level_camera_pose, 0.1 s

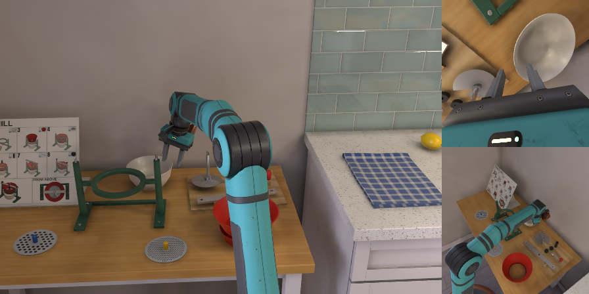R -177 789 1512, -23 97 9, -91 -25 32, 45. Camera 902, 0 44 90, 100 0 0
R456697628477597509409475532045

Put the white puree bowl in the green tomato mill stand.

R454705629477597508408475532045
